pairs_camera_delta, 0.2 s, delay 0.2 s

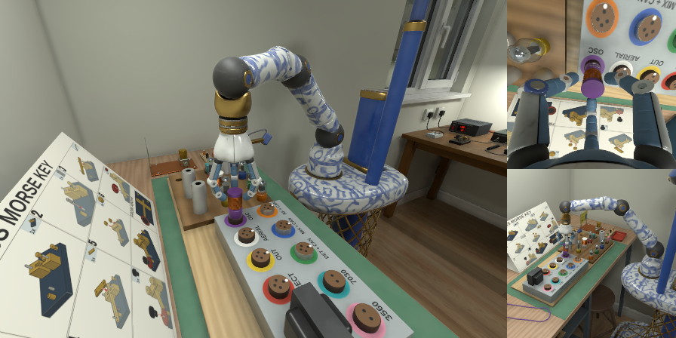R -45 53 543, -2 90 44, 9 44 -89, 45, tips 0 -30 146, 26 16 147, -26 16 147. Base. Camera 434, 1 -90 -44

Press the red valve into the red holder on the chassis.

position x=-18 y=-58 z=+25 rotation rx=-10.2 ry=+9.0 rz=+12.4 grip=+2 thumb thumb_x=+0 thumb_y=-2 thumb_z=+0 index index_x=+2 index_y=+1 index_z=+0 middle middle_x=-1 middle_y=+1 middle_z=+0 | base forward=+0 left=+0 turn_left=+0.0
